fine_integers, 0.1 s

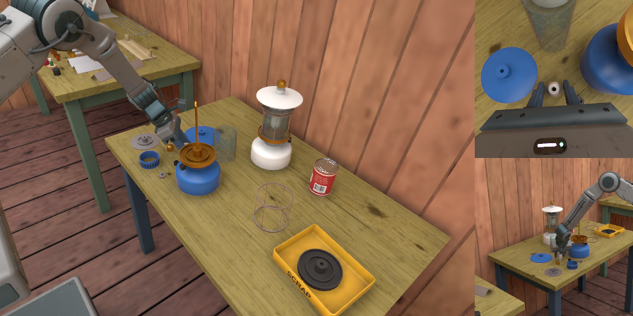R 679 129 28, 42 -34 -84, -61 -80 1, 37. Base. Camera 257 -586 661, 52 58 -63, 77 -64 5
67898,12943,2769,26964,-9033,7804,3693,0,0,0

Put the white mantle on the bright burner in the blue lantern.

67904,12952,2755,26967,-9031,7805,3393,-4,0,0
